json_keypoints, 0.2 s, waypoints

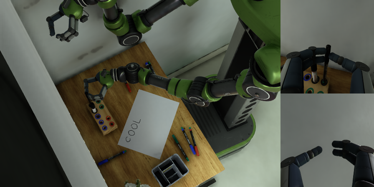R 675 -192 669, 78 57 -26, -49 82 31, 22, tips 0 -20 130, 12 19 130, -12 19 130. L 643 -154 165, 94 35 -2, 35 -94 -6, 6, tips 0 12 129, 12 -11 130, -12 -11 130. Base. Camera 680 572 1962, -14 -33 -93, -91 40 -1
{"right": {"points": [581.4, -260.0, 699.6, 685.7, -209.2, 662.1, 664.8, -174.5, 675.1], "thumb": [0.0, -20.4, 129.5], "index": [11.5, 19.2, 130.4], "middle": [-11.5, 19.2, 130.5]}, "left": {"points": [530.8, -196.0, 167.6, 647.7, -166.4, 164.0, 638.8, -142.2, 165.7], "thumb": [0.0, 12.0, 128.8], "index": [11.5, -10.7, 130.2], "middle": [-11.5, -11.1, 130.1]}, "base": [0.0, 0.0, 0.000]}

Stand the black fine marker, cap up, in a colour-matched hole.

{"right": {"points": [581.5, -260.2, 699.6, 685.9, -209.6, 662.0, 664.8, -174.6, 675.1], "thumb": [0.0, -20.5, 129.7], "index": [11.5, 19.4, 130.6], "middle": [-11.5, 19.8, 130.6]}, "left": {"points": [530.5, -195.9, 157.1, 646.8, -164.4, 153.5, 639.2, -143.8, 154.9], "thumb": [0.0, 9.7, 127.8], "index": [11.5, -8.7, 129.2], "middle": [-11.5, -8.8, 128.7]}}
